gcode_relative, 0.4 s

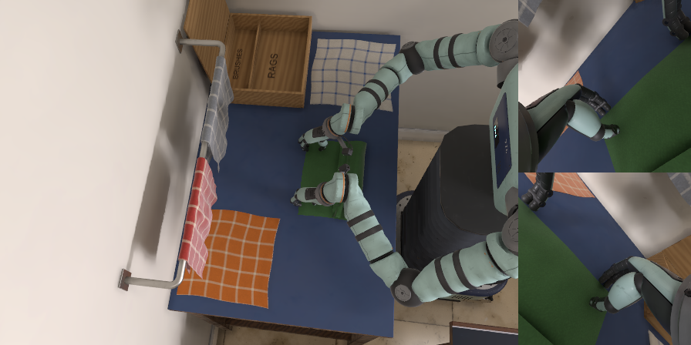R 537 -94 19, -1 0 -100, 100 0 -1, 28, tips 13 19 104, 18 60 105, 4 60 105. L 543 81 20, 0 0 -100, -100 0 0, 29, tips 12 -19 104, 18 -60 106, 4 -60 105. Base. Camera 506 538 1364, 13 -37 -92, -99 -12 -9

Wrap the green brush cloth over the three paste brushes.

T1 G91 G1 X-0.3 Y0.7 Z-8.2 A0.0 B0.0 C0.0 S28.2
T2 G91 G1 X-0.4 Y-0.6 Z-7.8 A0.0 B0.0 C0.0 S28.9
